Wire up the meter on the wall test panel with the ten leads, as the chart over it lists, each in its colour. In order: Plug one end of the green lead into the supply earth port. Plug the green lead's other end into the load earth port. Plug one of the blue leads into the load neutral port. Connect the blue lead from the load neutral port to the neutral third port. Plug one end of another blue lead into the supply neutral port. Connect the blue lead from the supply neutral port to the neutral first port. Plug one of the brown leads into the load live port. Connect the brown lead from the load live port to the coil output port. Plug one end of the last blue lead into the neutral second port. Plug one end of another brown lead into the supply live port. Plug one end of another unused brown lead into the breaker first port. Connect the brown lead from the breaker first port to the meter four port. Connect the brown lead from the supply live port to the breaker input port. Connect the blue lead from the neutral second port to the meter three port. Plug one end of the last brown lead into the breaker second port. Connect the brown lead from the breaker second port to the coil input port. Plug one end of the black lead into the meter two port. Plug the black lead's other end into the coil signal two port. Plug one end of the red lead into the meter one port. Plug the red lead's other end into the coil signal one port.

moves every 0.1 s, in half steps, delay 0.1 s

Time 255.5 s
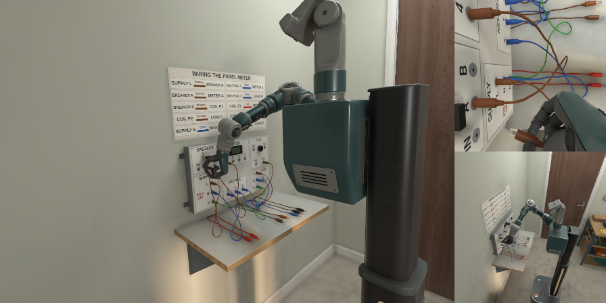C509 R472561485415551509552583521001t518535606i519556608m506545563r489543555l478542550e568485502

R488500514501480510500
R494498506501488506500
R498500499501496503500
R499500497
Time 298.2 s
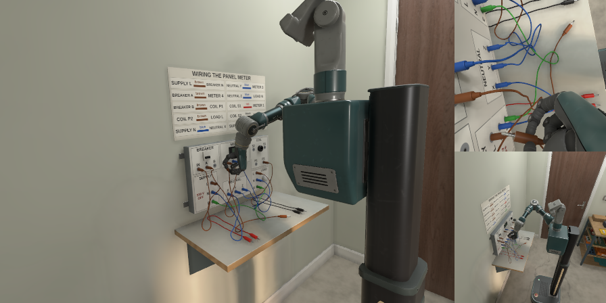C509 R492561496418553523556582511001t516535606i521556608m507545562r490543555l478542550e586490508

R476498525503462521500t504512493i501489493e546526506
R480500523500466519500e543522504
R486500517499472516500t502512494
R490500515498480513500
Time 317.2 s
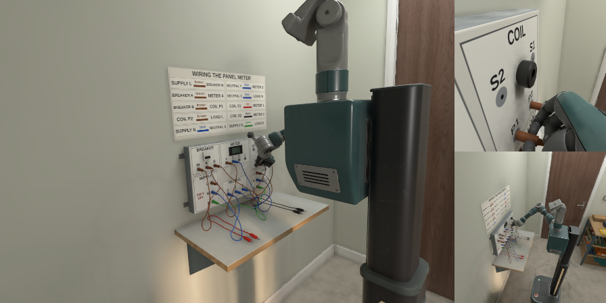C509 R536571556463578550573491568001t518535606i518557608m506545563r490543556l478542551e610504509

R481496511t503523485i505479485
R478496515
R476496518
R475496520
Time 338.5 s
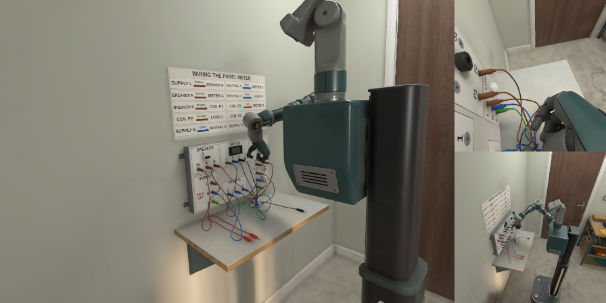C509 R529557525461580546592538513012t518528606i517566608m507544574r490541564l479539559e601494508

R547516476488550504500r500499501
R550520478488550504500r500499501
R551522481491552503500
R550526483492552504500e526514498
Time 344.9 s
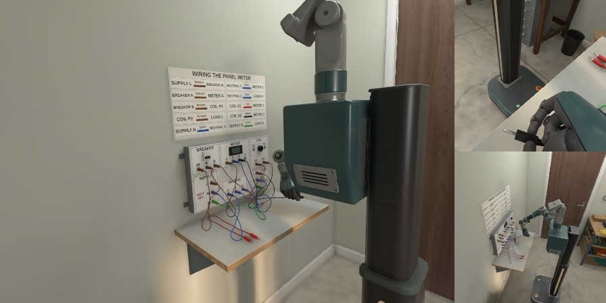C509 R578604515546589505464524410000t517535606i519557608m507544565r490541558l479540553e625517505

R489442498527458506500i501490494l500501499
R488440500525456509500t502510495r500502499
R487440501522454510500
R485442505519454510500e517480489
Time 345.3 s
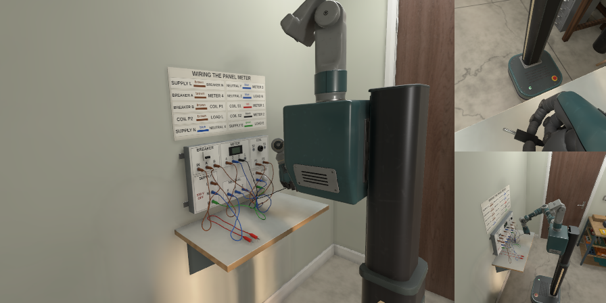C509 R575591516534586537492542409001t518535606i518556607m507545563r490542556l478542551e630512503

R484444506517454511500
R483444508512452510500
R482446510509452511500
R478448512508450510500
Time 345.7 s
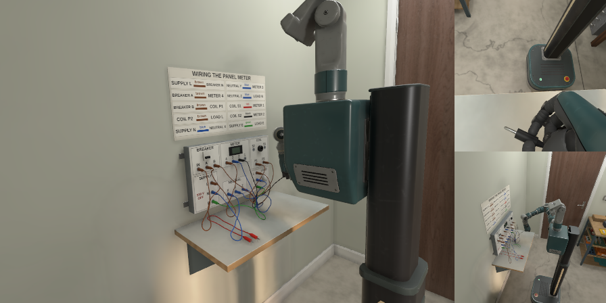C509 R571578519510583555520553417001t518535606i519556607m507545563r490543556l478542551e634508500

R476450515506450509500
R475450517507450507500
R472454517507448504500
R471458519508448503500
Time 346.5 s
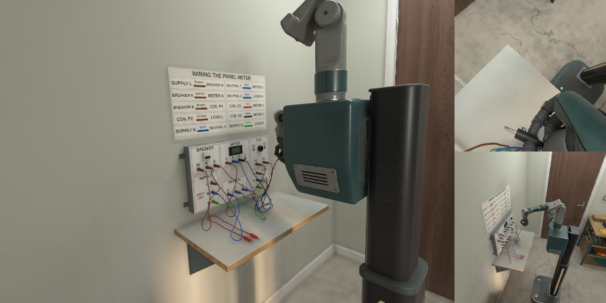C509 R557559527459576551565563457001t518535606i519556607m507545563r490543556l478542551e637505498

R471474526516450508500e515502491
R472478527516452513500e520504487
R472480527515454514500e519514489
R473484530512454518500e523516487
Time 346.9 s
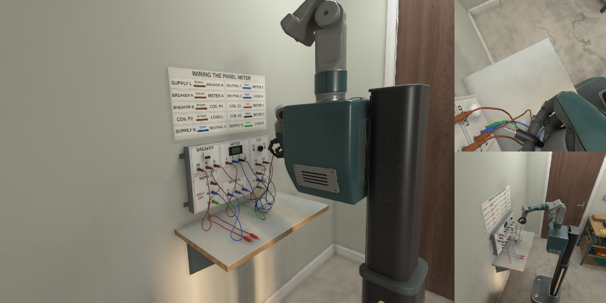C509 R550553533438568539570570490001t518535606i519556607m507545563r490543556l478542551e639505497

R472490532511454519500
R475490531509456523500t502512494i503488493r499500500
R476494530506460520500t502514492i503486491
R478496526504464519500t503517491i504484490
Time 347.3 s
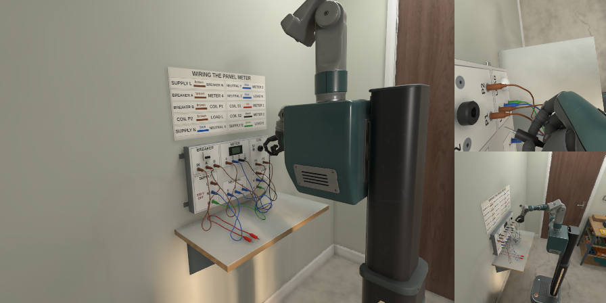C509 R543550540419555519558579518001t518535606i519556607m507545563r490543556l478542551e642508495

R480498523502468518500t502516491i503485490
R485498519500474514500t502511494i503489493m500501499r500501499l500501499
R490498512500482512500t502509496i502491495
R494500506500490507500
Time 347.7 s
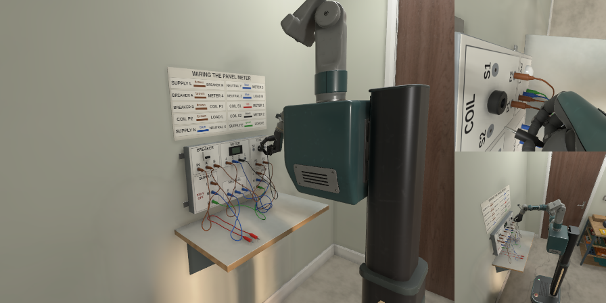C509 R538550545410544499542586530001t518535605i519556607m507545563r490543556l478542551e642509495

Rm500499500l500499500
hold
hold
hold
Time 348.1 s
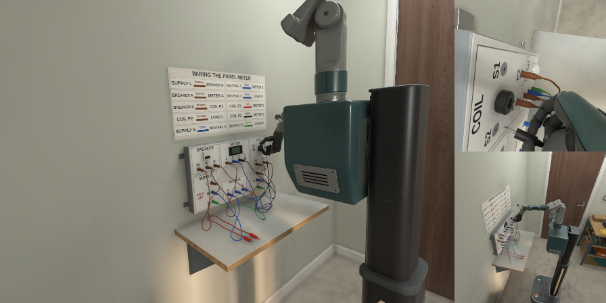C509 R538550546409541494537587532001t519535606i519557608m507545562r490544555l477542550e642509495

hold
hold
R494500498499496497500
R487502498496490495500
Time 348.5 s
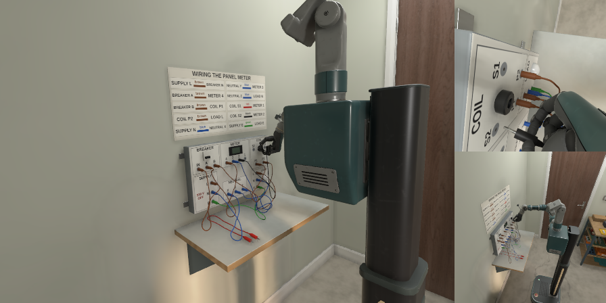C509 R538550546409541494538587532001t519535606i519556608m507545562r490544555l477542550e642509495

R483504501495486497500
R483504501495488497500
R491502499i501490494r500500501
R498498496500498500500
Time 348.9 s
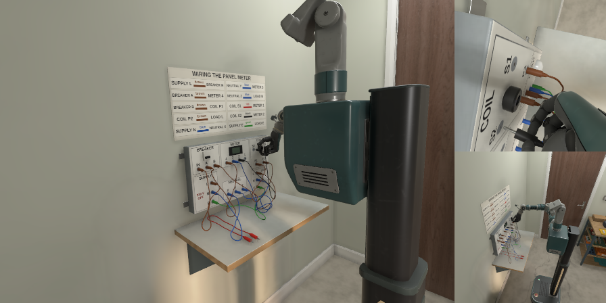C509 R535551546411544486537587532001t519535606i519556608m507545562r490544555l477542550e638508498

hold
R501498496
hold
R498500499503498502500
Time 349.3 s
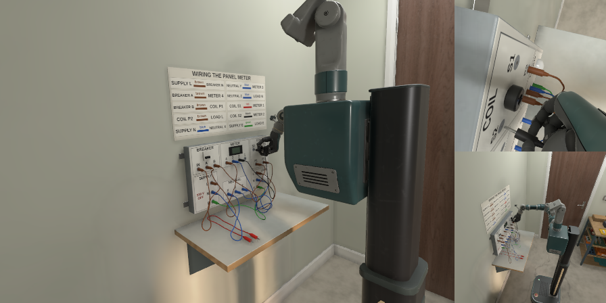C509 R535551546411544485537587532001t519535606i519556608m507545562r490544556l477542550e637508498

R500498500507496504500
R501498503507496504500
R499498502
R496498502
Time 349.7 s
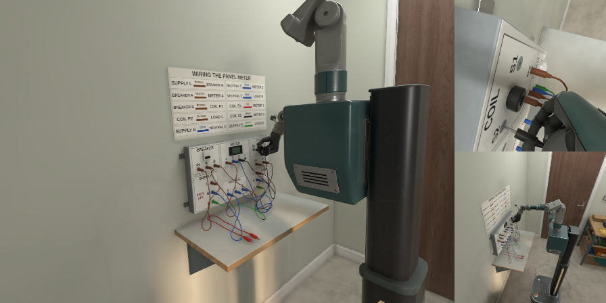C509 R534551547411542484534587536001t519535606i519556608m507545562r490544556l477542550e638509498

R495498504
R497498505502504501500
R497496505505510503500
R497496505508516505500
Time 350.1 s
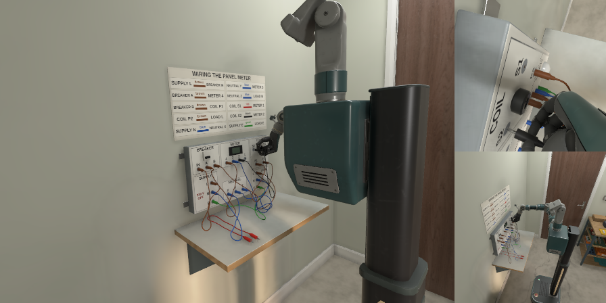C509 R534551548410542485534587536001t519535606i519556608m507545562r490544556l477542550e637509498

R492496509509522508500t502512494i503488492m500500501
R487496508507520507500t502514493i503486490
R487496508505512503500t502516491i504483488
R489494509t502518489i504482486
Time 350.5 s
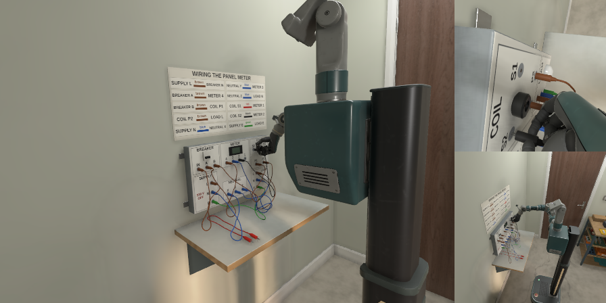C509 R532551550407538499535586536001t518535606i518557608m507545563r490544556l477542550e639509498

R486490510t504520488i505480485
R485490512t504521487i505479483
R484490513t504523486i505477484
R483492515
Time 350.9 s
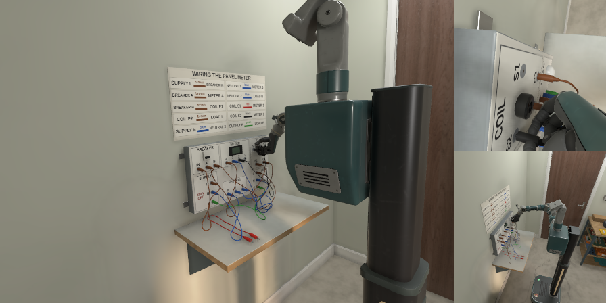C509 R532550552407538501536586536001t517535605i518557608m507545563r490544556l477542550e637509498

R484492513503500502500
R482492517
R480492520
R480494520
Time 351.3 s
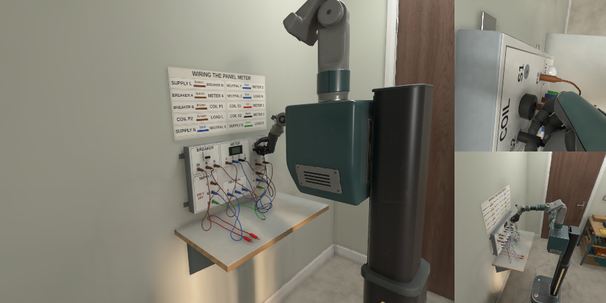C509 R531550552407538502536586536001t515536605i518558609m507545563r490544556l477542550e636508499

hold
R492496504
R503500492
R506500487
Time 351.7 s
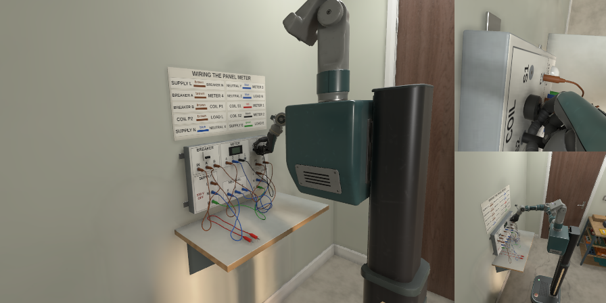C509 R530550554407538502536586536000t514536605i518558609m507545563r490544556l477542550e635508500

R505500489
hold
hold
Rt504522486i505478483
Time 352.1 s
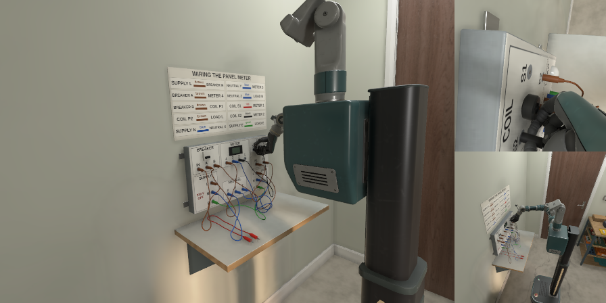C509 R530550553407537502535586537000t516535606i519557609m507545563r490544556l477542550e637509499

R499500494t501511494i502488493e501492498
R497500498t500499500i500499500
Ri500501500
R501500496
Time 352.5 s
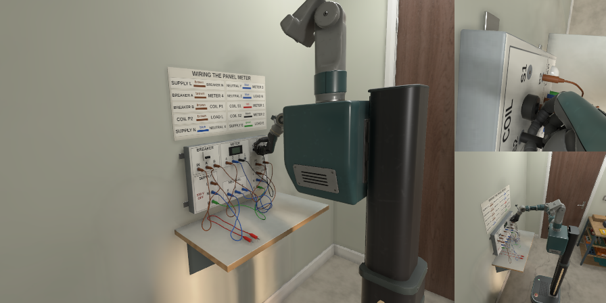C509 R530550553407537502535586537001t516535606i518557609m507545563r490544556l477542550e637508499

R509496497t500499500
R518492495498502499500t500498500i500501499
R525488490499504494500t500492500i500509498m500499503r500498502l501499502
R527488482499508490500t500487500i499514499m500499507r500499503l501499503
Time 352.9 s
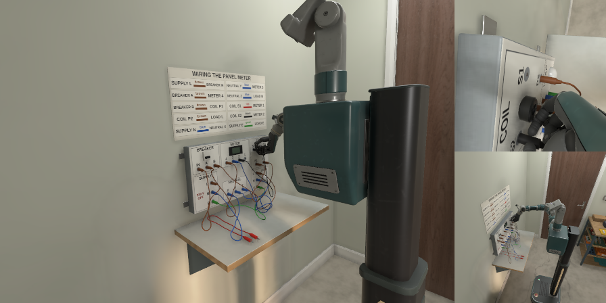C509 R532550553407538502536586536004t516533606i518559609m507545563r490544556l477542550e638508498

R523492465496514481500t499485501i498516499m500498507r500498506l501498506
R517496449493520471500t499491501m500500506r500500504l500500504
R508500433489524466500t500497500i499504499m500500504r500500504l500500502
R501506419484526466500m500501503r500500502l500500502
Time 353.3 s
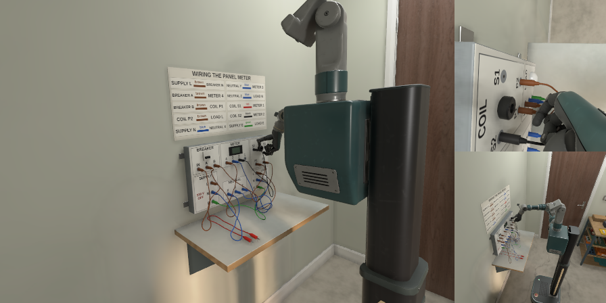C509 R538549547414550510551581530027t516518607i516576608m507543571r490541561l478540556e640507496

R493514409480526468500r500500502
R484520404478526471500r500500502
R474524401477528477500l501500502e440470525
R464530398475528484500m500500501r500499501e436472525
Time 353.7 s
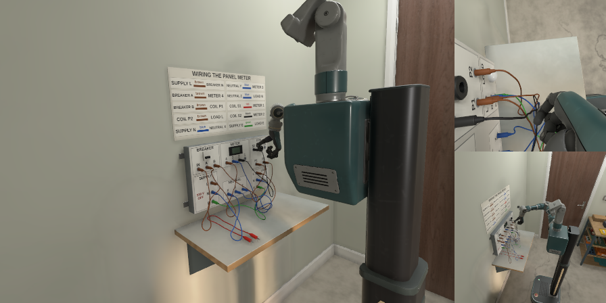C509 R538552529431570518572569508027t516518607i516576607m507544574r490542564l478540558e632502501

R458538396475526491500r500499501
R454544395479526496500l500499501
R451546396485528497500r500499501
R448550397491528499500e422496520
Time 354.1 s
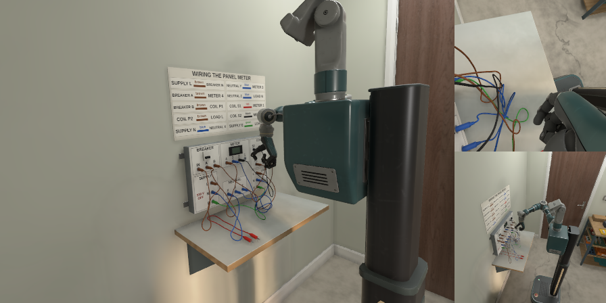C509 R530560508441578519576562481027t516518606i516576607m507544574r490541566l479539559e617498506

R447556398496526499500e404498516
R446560400498526496500e389504513
R448562404498528489500e370512505
R450566409497528483500e364522496
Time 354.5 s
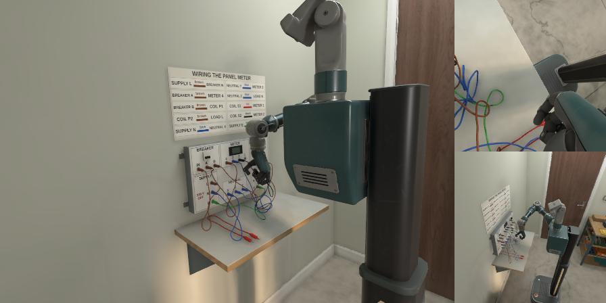C509 R519573487447580528571560464027t516518606i516576607m507544574r490540566l478539560e595497510

R454570417493526478500e370534486
R459572425488526475500
R464570438482526473500
R468568450477524473500
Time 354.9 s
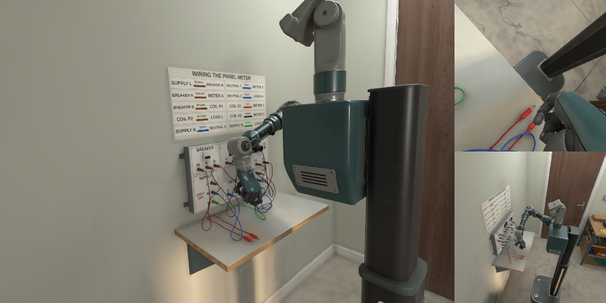C509 R510588469467588534571547447027t516518606i516576607m507544574r490540566l478539560e566504507

R475564465474522474500
R482560473472518477500
R489552483473516480500
R492542490475514484500
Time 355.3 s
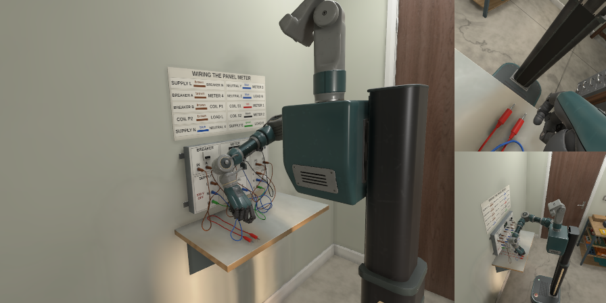C509 R505603461491598520567521429027t516518606i516576607m507544574r490540566l478539560e554519503

R495532497480510487500
R497522498485508490500
R499512497492504495500
hold
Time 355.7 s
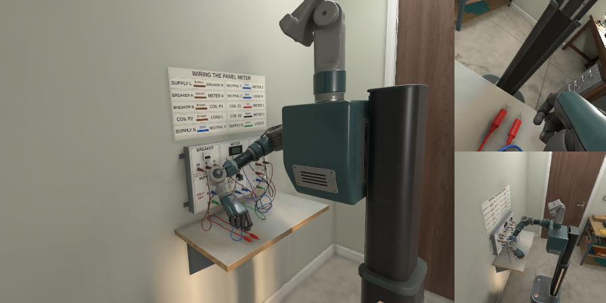C509 R504610459503600505562502421027t516518606i516576607m507544574r490540566l478539560e553529501

hold
hold
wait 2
R498500499
hold
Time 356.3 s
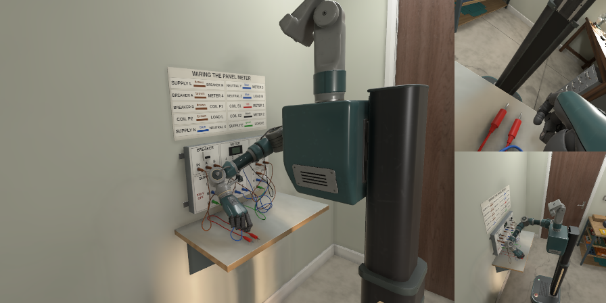C509 R504611459504600503561501421027t516518606i516576607m507544574r490540566l478539560e553529501

hold
hold
R511508498
R521516497
R526520498499500502500
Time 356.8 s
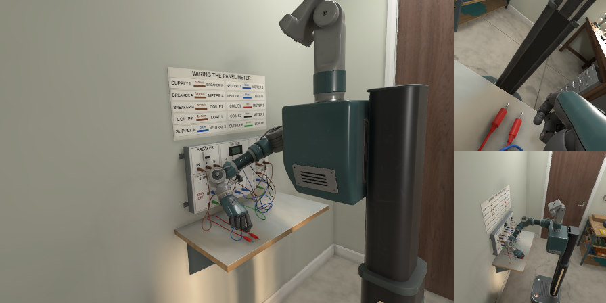C509 R505612459504600503561501421027t516518606i516576607m507544574r490540566l478539560e553530501

R524518497
R524520497
R523520498499502502500
R516518498
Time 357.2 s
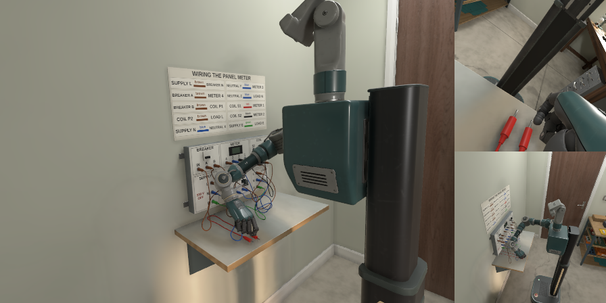C509 R510616459503600503561500421027t516518606i516576607m507544574r490540566l478539560e557532502

R508516498500500500500
R502516497
R498514496
R496510495
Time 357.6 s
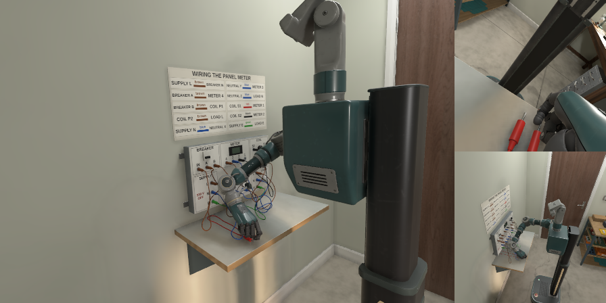C509 R513620459502600502561500421027t516518606i516576607m507544574r490540566l478539560e559534503

R494508491
R488506485
R480502480
R477502477
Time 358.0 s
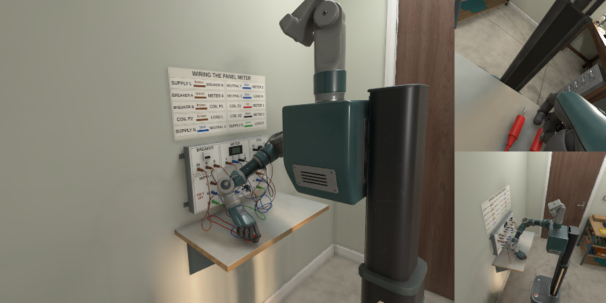C509 R511622458502600502561501421028t517517607i516576607m507544574r490540566l478539560e557535501

R480500480t499503500i500498501
R490486486t500505500i501492500
R499474494500502500500t499503500i500498500
R501468498504512498500t500511497i501492497m500500498r500500498l501501498
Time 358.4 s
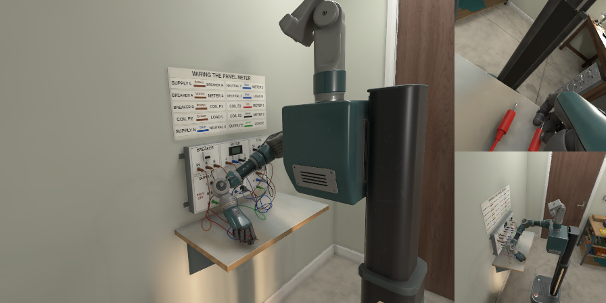C509 R507621455502600503561501421025t517519607i516573608m507544574r490540566l478539560e553535500

R500472500508522496500t502519494i503485493m500500497r500500497l501500497
R498480499510534492500t503524491i504479490m500500497r500500497l501501497
R497486498514546490500t500494502i499501503m500500502r500500502l500500501
R497488498513552487500t499490505i498509507
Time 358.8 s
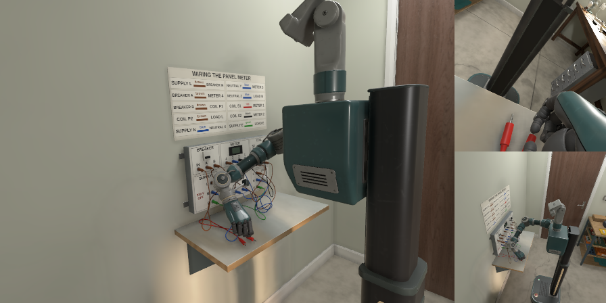C509 R507615455506600507548503412000t518538601i519557601m507544572r490540564l479539557e555531502

R498490499512552486500t499489504m499500502r500500502
R499492497510552485500t500498501l500500501
R501494496507552486500t500500501e512484508
R502494497503552485500t500500501
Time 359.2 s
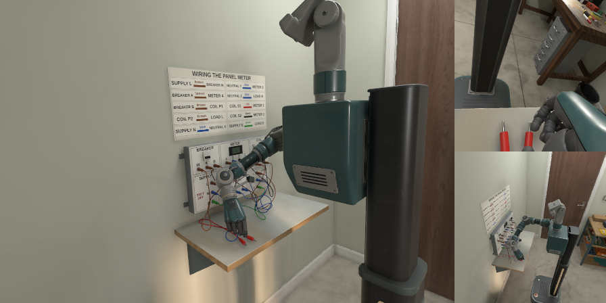C509 R507613455520597512511510401012t517528605i518566608m506544574r490540566l479539559e558528503

R503496499498552484500
R499500502494552484500
R497502505489552483500
R493502510485550483500
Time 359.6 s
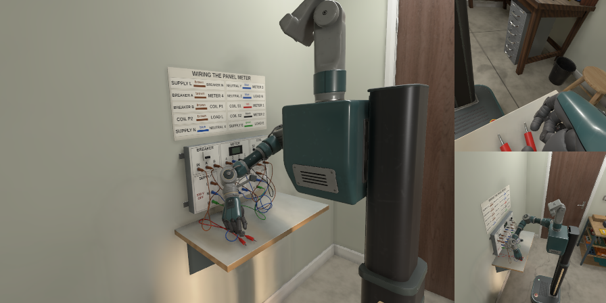C509 R508612455533594501473510404011t517528606i518566608m506544574r490540566l478539560e562527505

R492502516481548485500
R494504513479542488500
R499504509479534491500
R499502504487520494500
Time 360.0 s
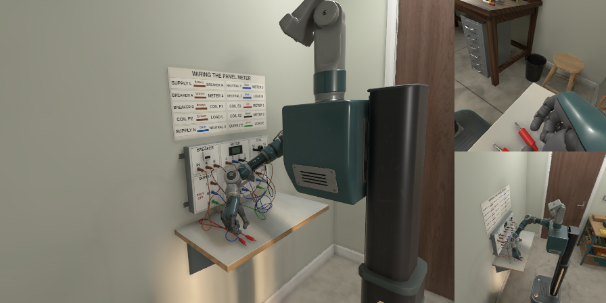C509 R507613457540588475442503419011t517528606i518566608m506544574r490540566l478539560e570532507

hold
hold
hold
hold
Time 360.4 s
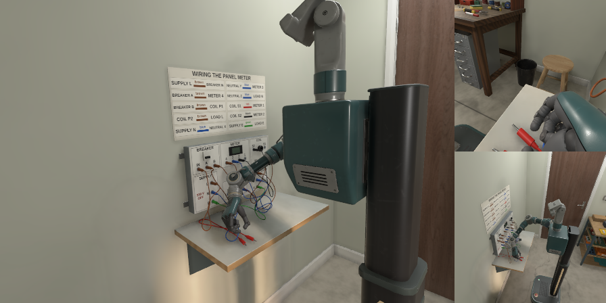C509 R507613457539586466435500424011t517528606i518566608m506544574r490540566l478539560e572534507

R499504490502488501500t500496500i500503500
R497510483502476501500i499504500
R496516481500468500500
R496516481500464500500
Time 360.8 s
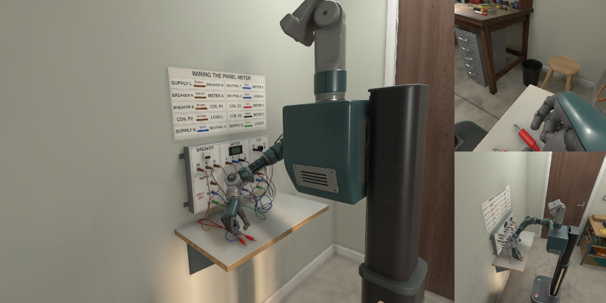C509 R507614456542586470442500419016t517526606i517568608m506544574r490540566l478539560e568535506

R497516479500466500500t499499500
R498518482500470500500
R499522487500480500500
R500522493
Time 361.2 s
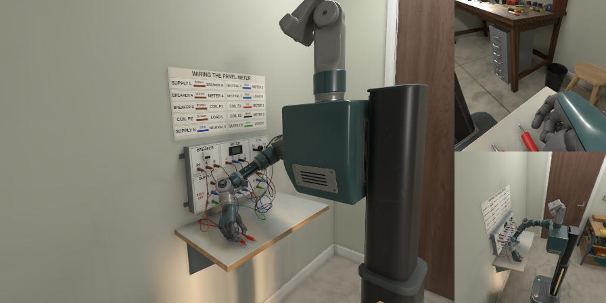C509 R506618453548586481464500407018t517524606i517570608m506544574r490540566l478539560e558538501

R502518497502498501500
R501514498t501503500i501497500
R499510497t501505500i501495500
R499506497i501495500
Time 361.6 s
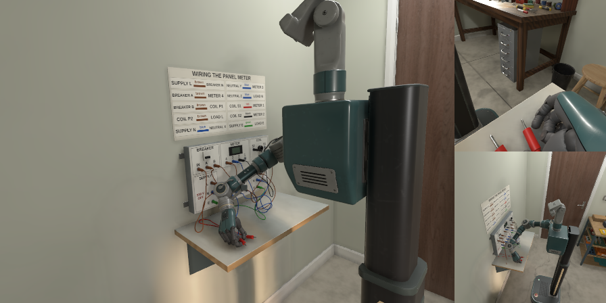C509 R506622452548586484467500405017t517524606i517569608m506544574r490540566l478539560e556541499

Ri500495500
Ri500495500
Rt499503500i500495500
Rt499503500i500495500
